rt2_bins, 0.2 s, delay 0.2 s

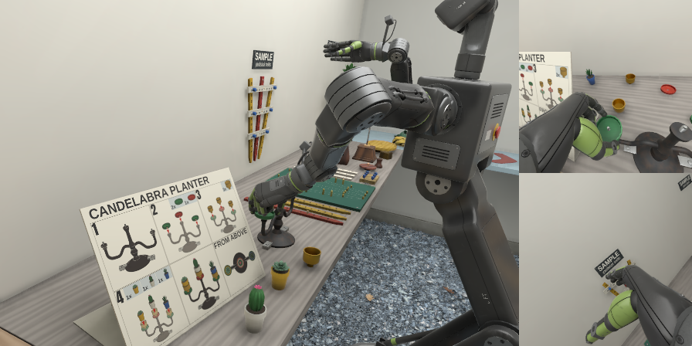R 505 -121 569, 62 75 -24, 78 -61 13, 96, tips 15 -12 123, 21 106 124, 4 106 125, -13 107 122, -28 104 102. L 353 373 131, 33 -30 -89, -69 -72 -2, 33, tips 16 -13 124, 15 -77 125, 6 -45 63, -10 -43 56, -22 -42 51. Base. Camera -260 1169 545, 60 -74 -29, -76 -65 9

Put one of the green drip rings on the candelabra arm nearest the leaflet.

0 128 128 128 128 128 128 0 128 128 128 128 128 128 128 128 128 128 128 128 128 128 128 128 128 128 128 128 128 170 129 138 129 127 119 129 128 128 128 128 128 128 128 128 128 128 128 128
